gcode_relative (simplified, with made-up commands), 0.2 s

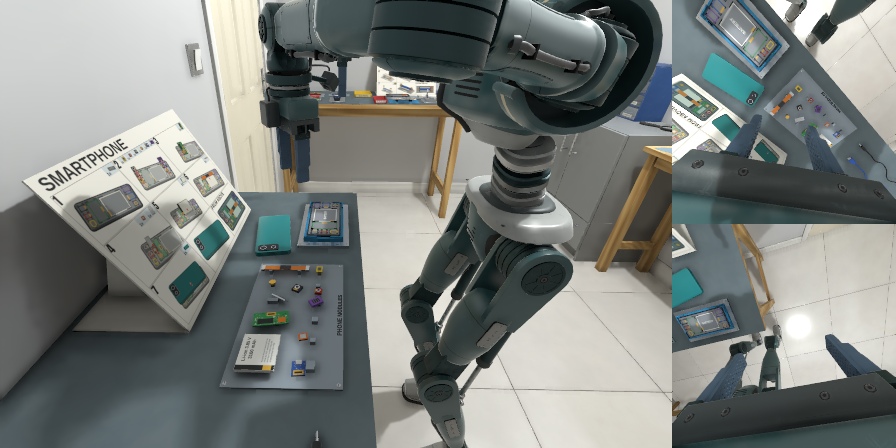R 360 -289 1131, 0 0 -100, 0 -100 0, 110. L 436 166 1069, 0 0 -100, -52 85 0, 61. Base. Camera 347 716 1280, 3 -86 -50, -100 -3 0

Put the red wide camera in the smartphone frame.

T2 G91 G1 X-10.5 Y18.8 Z-39.1 A0.0 B0.0 C13.1 S20.7
